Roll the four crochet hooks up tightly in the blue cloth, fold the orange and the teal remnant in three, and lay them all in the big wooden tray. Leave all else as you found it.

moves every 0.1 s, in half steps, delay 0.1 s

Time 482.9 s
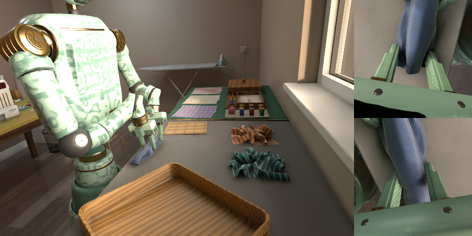C519 R457609477517598508594486468034e409567412 L463608495501593463406514532040e435560581

R500500500500502500497
hold
R500498500500500500500 L498498501
hold
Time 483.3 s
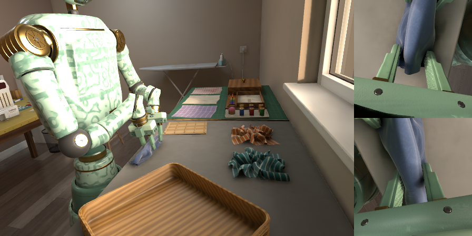C519 R457609477517598508594486468029e409567412 L463608494501593463406514532037e434560581

R500500500500500500497
L500500500
hold
hold
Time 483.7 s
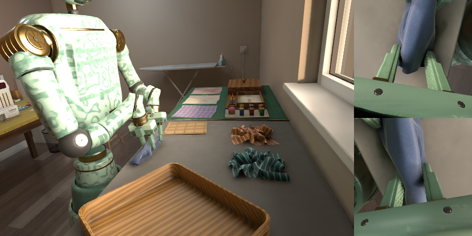C519 R457609477517598508594486468028e409567412 L463608495501593463406514532037e434560581

hold
hold
hold
hold
